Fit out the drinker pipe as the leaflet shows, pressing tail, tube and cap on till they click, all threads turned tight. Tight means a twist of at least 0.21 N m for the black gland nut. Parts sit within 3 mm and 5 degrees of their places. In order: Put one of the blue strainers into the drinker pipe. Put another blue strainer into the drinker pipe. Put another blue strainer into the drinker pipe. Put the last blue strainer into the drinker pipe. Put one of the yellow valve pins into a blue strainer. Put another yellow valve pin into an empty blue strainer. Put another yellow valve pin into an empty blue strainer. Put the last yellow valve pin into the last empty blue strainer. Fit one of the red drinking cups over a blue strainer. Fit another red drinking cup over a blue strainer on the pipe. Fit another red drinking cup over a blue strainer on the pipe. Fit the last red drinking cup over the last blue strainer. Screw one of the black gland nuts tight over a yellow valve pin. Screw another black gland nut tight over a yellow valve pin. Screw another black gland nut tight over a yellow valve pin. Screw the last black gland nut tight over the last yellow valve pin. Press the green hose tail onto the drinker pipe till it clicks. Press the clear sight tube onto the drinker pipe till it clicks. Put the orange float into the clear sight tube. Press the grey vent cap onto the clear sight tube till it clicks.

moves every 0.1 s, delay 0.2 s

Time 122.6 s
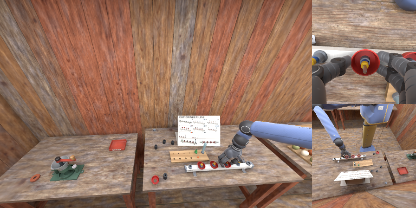C530 R635705374499600500400499493048t500465677i515536678m485536678e686568292

R499498498
hold
hold
hold
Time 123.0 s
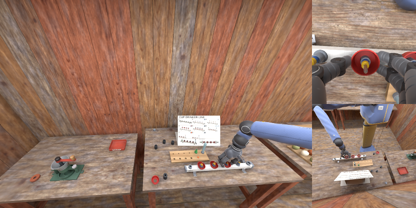C530 R635705374499600500400499493048t500465677i515536678m485536678e687568292

R499498498
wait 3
R499497499t500502500i500498500m500498500
Rt500501500i500499500m500499500
R499497499t500499500i500502500m500502500
R499496499t500497500i500503500m500503500
R499492499t500496500i500504500m500504500
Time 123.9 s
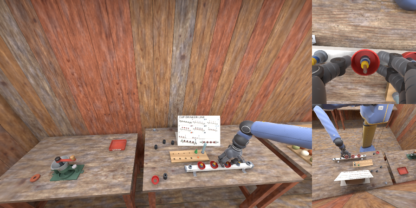C530 R635704374499600500400499493049t500464677i515536678m485536678e687568292

R499486499t500491500i500508500m500508500
R499479498t500489500i500510500m500509500
R497473498500501500500
R489466498500503500500i500504500
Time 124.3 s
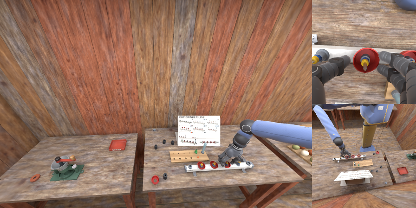C530 R635702374499600500400499493058t500460677i515540678m485540678e687568290

R479462496499504500500m500502500
R463467494499504499500
R450478492499504499500
R440492490499505500500
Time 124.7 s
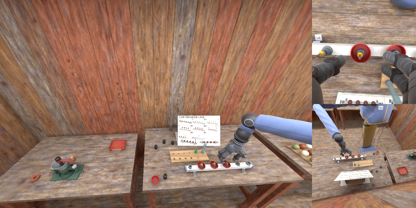C530 R629687373499600501400499497074t500451677i515547678m485547678e687566289

R436502489499505500500
R435508489500505500500
R435511489500505500500
R436512488500505500500
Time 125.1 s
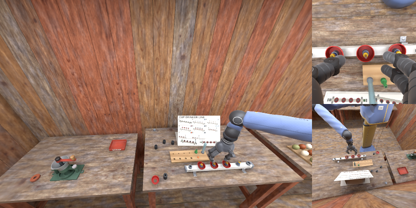C530 R607684369500600500400500504074t500451677i515547678m485548678e684566300

R437512488500505501500e469488556
R436511489500505501500e464486558
R430511488500506501500e455491564
R429513488500506500500e450502563
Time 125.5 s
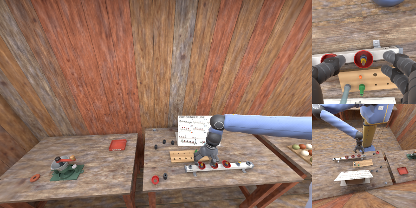C530 R582689364500600500401500511074t500451677i515548678m485548678e673568321

R435513489500506500500e451509554
R436511489500505501500e449511549
R437512488500505501500e446516545
R437511489500505500500e442515544
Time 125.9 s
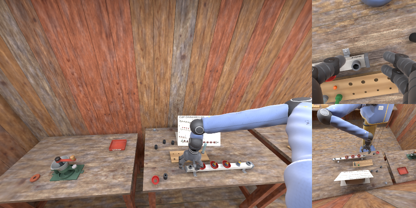C530 R550696359501600501402500521074t500451677i515548678m485548678e644568355

R436512489500505500500e437516541
R435512489500505500500e437518536
R438511490500505501500e439517528
R443512489500505501500e444515523
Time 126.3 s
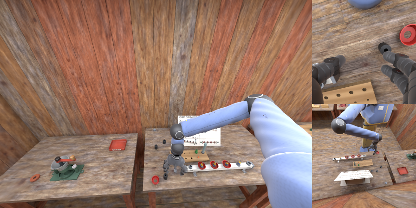C530 R523702354501600500404501528074t500451677i515548678m485548678e615574373

R451512491501504501500
R466512493501503500500
R481511496
R492506498500501501500
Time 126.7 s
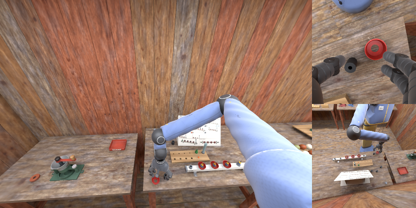C530 R502706350501600500406501534074t500451677i515548678m485548678e596579380

hold
R499499499
R499499498
hold
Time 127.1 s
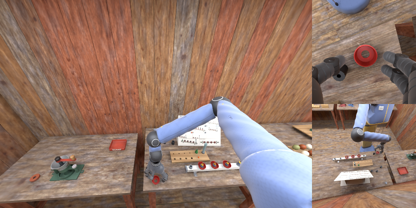C530 R497710349500600500407500536074t500451677i515548678m485548678e590582381

hold
hold
R500499499
hold
